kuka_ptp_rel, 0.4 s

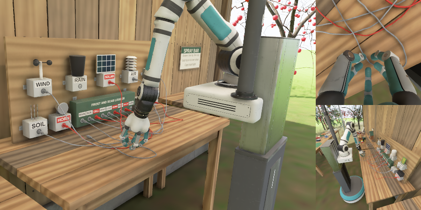R joints -53 38 132 89 -17 142, 362 281 60, 34 -4 -94, -94 -1 -34, 30, tips 0 -23 147, 22 -7 146, 14 18 146, -14 19 147, -22 -7 147. Torso joints 766. Base. Camera -370 1099 514, 58 -78 -25, -79 -60 6

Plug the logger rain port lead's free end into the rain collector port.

PTP_REL {A1 1.49, A2 -3.43, A3 -1.66, A4 14.34, A5 -2.81, A6 -18.20}
GRIP(30.0)
